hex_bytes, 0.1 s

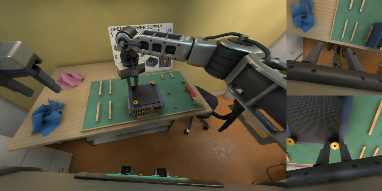R -51 337 339, 0 100 0, -87 0 -49, 25. L -281 197 178, -3 99 16, 98 0 19, 61. Base. Head 3 51. Camera 457, 0 78 63, 100 0 0

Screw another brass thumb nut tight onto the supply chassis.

7C17E57FD7FC8017DFC7D800800800800800800728800800800800800
